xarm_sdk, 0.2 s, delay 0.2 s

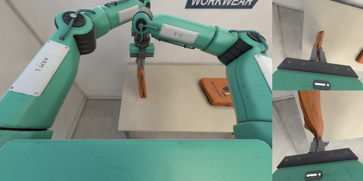R 541 -28 352, -1 -1 -100, 2 -100 1, 5. L 761 -29 356, 0 0 -100, 1 -100 0, 7. Base. Head 0 53. Camera 132 -1 675, 60 0 -80, 0 -100 0
right.set_servo_cartesian([541.1, -28.2, 352.1, 179.4, 0.4, 0.9])
right.set_gripper_position(41)
left.set_servo_cartesian([760.9, -28.8, 356.2, 179.9, 0.1, 0.4])
left.set_gripper_position(54)
base.move(0.0, 0.0, 0.0)
head.move(0.0, 52.7)

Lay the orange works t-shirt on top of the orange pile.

right.set_servo_cartesian([522.0, -27.7, 359.2, 179.5, 0.3, 1.0])
right.set_gripper_position(0)
left.set_servo_cartesian([741.2, -28.6, 363.4, 180.0, 0.1, 0.4])
left.set_gripper_position(49)
base.move(0.0, -0.1, 0.0)
head.move(0.0, 52.6)
